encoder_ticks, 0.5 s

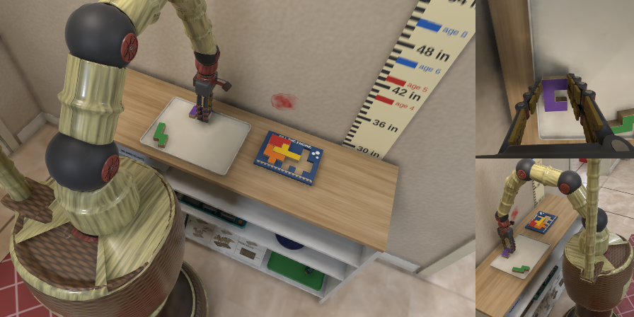R joints -4 36 36 80 0 27 -90, 640 41 39, -1 0 -100, -100 -7 1, 51. Torso joints 285. Base. Camera -176 -385 1010, 56 18 -81, 41 -91 8
2005,2458,2460,2956,2050,2355,1019,51,285,0,0,2048

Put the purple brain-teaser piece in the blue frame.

2012,2410,2453,2986,2051,2381,1011,42,285,0,0,2048
